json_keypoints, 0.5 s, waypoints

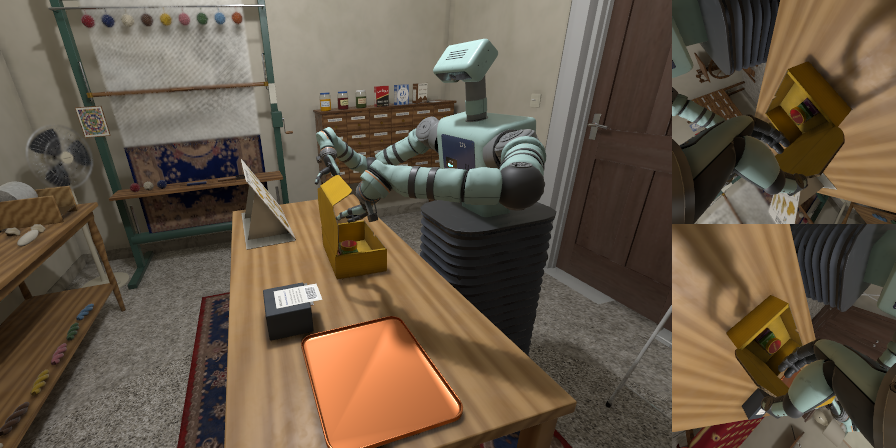R 542 -182 222, 71 48 -51, -70 54 -47, 39, tips 13 14 104, 17 65 105, 3 66 105. L 552 140 216, 69 -49 -52, 71 58 40, 42, tips 13 -12 105, 17 -66 105, 4 -66 105. Base. Camera 788 1000 576, -22 -90 -39, -96 26 -6
{"right": {"points": [456.4, -240.1, 283.7, 562.3, -197.7, 236.2, 520.8, -166.1, 208.5], "thumb": [12.9, 14.0, 104.4], "index": [17.4, 65.3, 105.1], "middle": [3.5, 66.0, 105.3]}, "left": {"points": [468.9, 199.6, 278.5, 574.2, 158.0, 228.3, 530.3, 122.4, 203.5], "thumb": [12.8, -12.1, 104.7], "index": [17.5, -66.5, 105.2], "middle": [3.5, -66.4, 105.4]}, "base": [0.0, 0.0, 0.000]}

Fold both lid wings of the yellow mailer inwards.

{"right": {"points": [461.2, -241.3, 287.0, 565.7, -192.9, 241.9, 522.3, -164.7, 211.6], "thumb": [12.9, 12.8, 104.4], "index": [17.2, 65.3, 105.1], "middle": [3.4, 66.4, 105.3]}, "left": {"points": [486.0, 220.0, 286.1, 584.2, 160.6, 240.2, 538.5, 137.6, 210.4], "thumb": [12.8, -13.1, 103.7], "index": [18.5, -65.4, 105.2], "middle": [3.5, -64.4, 105.4]}, "base": [0.2, 0.6, 0.000]}
